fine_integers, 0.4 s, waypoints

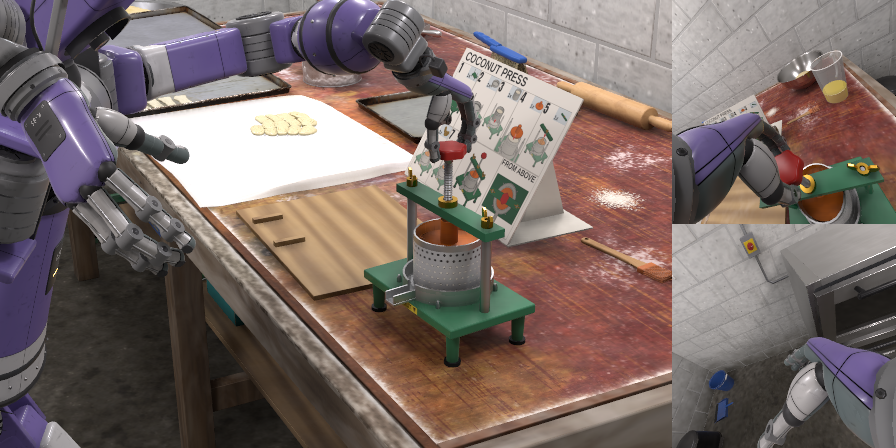R 303 -459 1324, 72 32 -61, 12 -93 -34, 96, tips 15 -12 123, 21 106 124, 4 106 125, -13 107 122. L 586 269 1104, 1 0 -100, -70 -72 -1, 48, tips 15 -13 124, 24 -76 125, 7 -77 126, -10 -40 66. Base. Camera 470 -1335 1678, -3 92 -40, 100 3 -3
30306,-45937,132359,-25356,364,-11279,9600,1494,-1203,12306,2111,10564,12424,395,10633,12533,-1255,10668,12163,58577,26856,110396,-29078,11853,-155,4812,1509,-1346,12440,2410,-7627,12545,674,-7690,12566,-950,-4029,6551,0,0,0

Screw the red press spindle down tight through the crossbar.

30205,-45819,132391,-25353,357,-11275,9600,1492,-1200,12307,2112,10562,12425,393,10631,12533,-1256,10666,12164,58506,26892,110359,-23859,20425,-25,2981,1572,-3455,12037,2265,-6933,12396,640,-6872,12246,-950,-4029,6251,24,-45,-1
